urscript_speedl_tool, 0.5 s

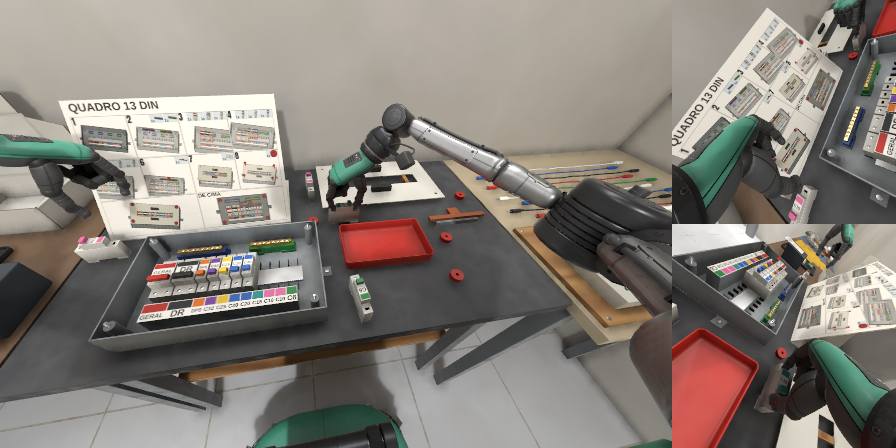R 29 369 423, 0 100 0, -99 0 -13, 23, tips 15 20 124, 15 72 125, 7 44 69, -10 40 61, -21 40 55. L -422 274 320, 0 100 0, -44 0 -90, 34, tips 15 -13 124, 15 -81 125, 6 -43 74, -10 -41 66, -21 -39 59. Base. Head -9 38. Camera 426, 2 72 70, 100 -2 0

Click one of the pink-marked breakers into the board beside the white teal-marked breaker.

speedl(in_tool([0.000, 0.001, -0.030, 0.00, 0.00, 0.01]), a=5) # right
rq_move(235) # right
set_thumb([0.000, 0.000, 0.000]) # right
set_index([0.000, 0.000, 0.000]) # right
set_middle([0.000, 0.000, -0.010]) # right
set_ring([0.000, 0.001, -0.005]) # right
set_little([-0.002, 0.001, -0.007]) # right
speedl(in_tool([-0.015, 0.014, 0.012, 0.00, 0.00, 0.23]), a=5) # left
rq_move(164) # left
set_thumb([0.000, 0.000, 0.000]) # left
set_index([0.000, 0.000, 0.000]) # left
set_middle([0.000, 0.000, 0.000]) # left
set_ring([0.000, 0.000, 0.000]) # left
set_little([0.000, 0.000, 0.000]) # left
set_base([0.000, 0.000, 0.000])
set_head([0.00, 0.00])
